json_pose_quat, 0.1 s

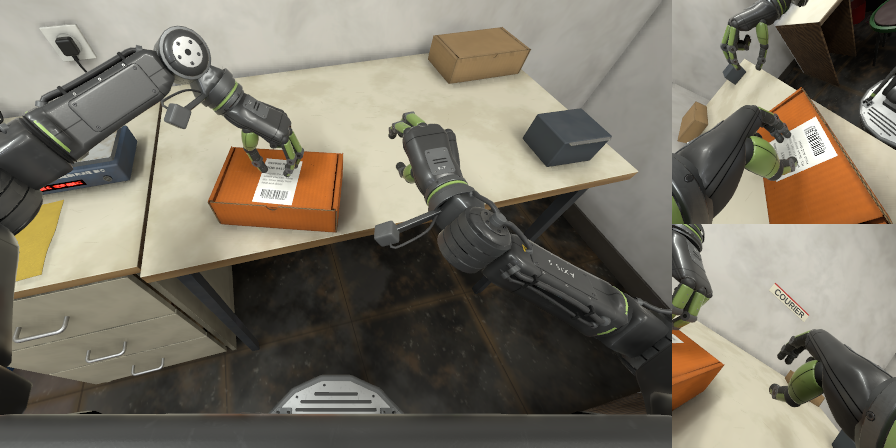R 501 -111 158, 76 14 -63, 61 15 78, 40, tips 15 19 125, 24 74 126, 7 74 125, -10 40 66, -21 39 60. L 514 117 104, -1 0 -100, 6 100 0, 31, tips 15 -24 125, 23 -69 126, 6 -70 126, -10 -40 66, -21 -39 60. Base. Head 0 55. Camera 96 0 514, 57 0 -82, 0 -100 0
{"right": {"position": [0.501, -0.111, 0.158], "rotation": [0.281, 0.567, 0.703, 0.324], "gripper": 0.040, "thumb": [0.015, 0.019, 0.125], "index": [0.024, 0.074, 0.126], "middle": [0.007, 0.074, 0.125], "ring": [-0.010, 0.040, 0.066], "little": [-0.021, 0.039, 0.060]}, "left": {"position": [0.514, 0.117, 0.104], "rotation": [0.003, -0.030, -1.000, 0.002], "gripper": 0.031, "thumb": [0.015, -0.024, 0.125], "index": [0.023, -0.069, 0.126], "middle": [0.006, -0.070, 0.126], "ring": [-0.010, -0.040, 0.066], "little": [-0.021, -0.039, 0.060]}, "base": [0.000, 0.000, 0.000], "head": [0.001, 0.960]}

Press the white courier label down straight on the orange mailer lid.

{"right": {"position": [0.499, -0.112, 0.158], "rotation": [0.282, 0.566, 0.703, 0.325], "thumb": [0.015, 0.019, 0.124], "middle": [0.007, 0.075, 0.125]}, "left": {"position": [0.501, 0.117, 0.115], "thumb": [0.015, -0.024, 0.124], "middle": [0.007, -0.069, 0.126]}, "head": [-0.001, 0.958]}
